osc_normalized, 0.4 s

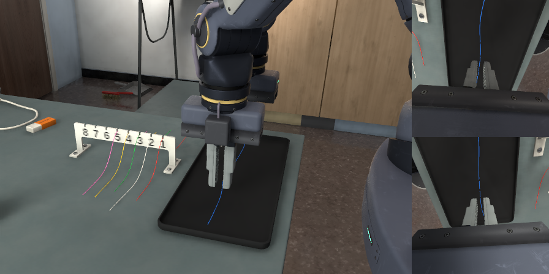R 407 -97 896, 0 0 -100, 100 -3 0, 11. L 406 77 896, 0 0 -100, -100 -4 0, 11. Base. Camera 287 592 1215, 24 -87 -43, -96 -28 2

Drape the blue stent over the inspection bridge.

[-0.003, 0.001, -0.025, 0.001, -0.002, -0.015, 0.81, -0.002, 0.000, -0.022, 0.000, 0.000, 0.000, 0.80, 0.000, 0.000, 0.000]
